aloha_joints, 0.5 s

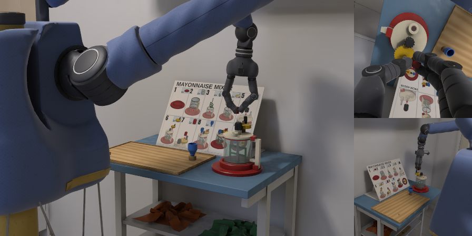R joints 139 49 -130 119 -72 29 38, 639 -313 221, -3 7 -100, -44 89 8, 1, tips 0 -12 176, 15 9 177, -15 15 178. Torso joints 567. Camera -806 -1283 514, 74 64 -19, 66 -75 0
[2.434, 0.853, -2.275, 2.082, -1.257, 0.515, 0.659, 0.01, 0.000, -0.012, 0.176, 0.015, 0.009, 0.177, -0.015, 0.015, 0.178, 0.567]

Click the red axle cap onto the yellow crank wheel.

[2.422, 0.848, -2.313, 2.042, -1.252, 0.498, 0.583, 0.00, 0.000, -0.002, 0.172, 0.015, 0.008, 0.177, -0.015, 0.003, 0.173, 0.567]
